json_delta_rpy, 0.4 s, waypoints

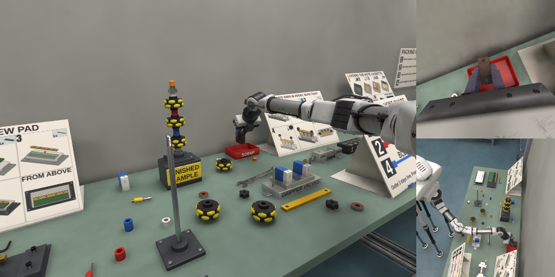R 1057 -40 956, 67 5 -74, 7 -100 -1, 23. Base. Camera 82 354 1238, 93 -22 -28, -25 -97 -5

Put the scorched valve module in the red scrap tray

{"arm": {"position": {"x": -2.9, "y": -3.1, "z": -4.2}, "rotation": {"roll": -0.1, "pitch": 0.0, "yaw": 0.0}, "grip": 0.00}, "base": {"forward": 0.0, "left": -0.1, "turn_left": 0.0}}
